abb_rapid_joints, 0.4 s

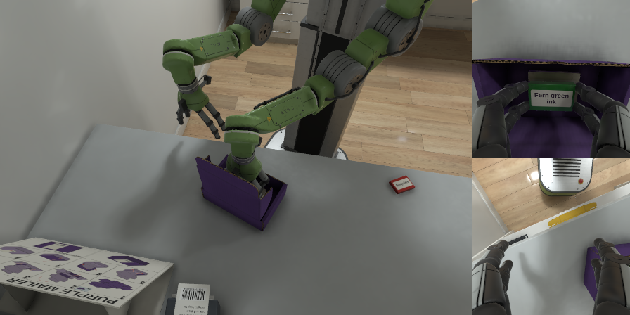R joints 10 -24 66 66 134 141 28, 449 -230 894, 0 14 -99, 0 99 14, 126, tips 19 -75 146, 18 76 146, -18 76 146, -18 -75 146. L joints -24 15 41 39 40 -119 -26, 546 -7 851, -2 1 -100, -1 100 1, 69, tips 18 43 146, 18 -42 146, -18 -42 146, -18 43 146. Torso joints 752. Base. Camera 929 237 1643, -47 -33 -82, -53 84 -3
T_ROB_R: MoveAbsJ [10.2,-23.8,65.8,66.2,133.5,141.0,27.9], vmax, fine, tool0;
T_ROB_R: g_MoveTo 126.1;
T_ROB_R: Set_thumb [18.6,-75.3,145.8];
T_ROB_R: Set_index [18.4,75.5,145.9];
T_ROB_R: Set_middle [-18.4,76.0,145.7];
T_ROB_R: Set_ring [-18.4,-75.0,146.3];
T_ROB_L: MoveAbsJ [-23.6,15.1,40.8,39.5,40.3,-118.8,-25.7], vmax, fine, tool0;
T_ROB_L: g_MoveTo 69.4;
T_ROB_L: Set_thumb [18.3,43.5,146.4];
T_ROB_L: Set_index [18.4,-41.9,146.4];
T_ROB_L: Set_middle [-18.4,-42.2,146.3];
T_ROB_L: Set_ring [-18.4,43.1,146.2];
Set_torso [752.2];
Set_base [0.0,0.0,0.0];

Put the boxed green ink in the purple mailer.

T_ROB_R: MoveAbsJ [10.3,-23.7,65.8,66.1,133.5,141.0,27.9], vmax, fine, tool0;
T_ROB_R: Set_thumb [18.6,-75.2,145.9];
T_ROB_R: Set_index [18.4,75.1,146.0];
T_ROB_R: Set_middle [-18.4,75.9,145.8];
T_ROB_L: MoveAbsJ [-23.4,15.5,38.1,39.8,38.0,-114.6,-28.2], vmax, fine, tool0;
T_ROB_L: g_MoveTo 54.8;
T_ROB_L: Set_thumb [18.3,28.5,144.6];
T_ROB_L: Set_index [18.4,-19.8,142.7];
T_ROB_L: Set_middle [-18.4,-20.3,143.3];
T_ROB_L: Set_ring [-18.4,20.1,143.4];
Set_base [0.1,0.1,0.0];
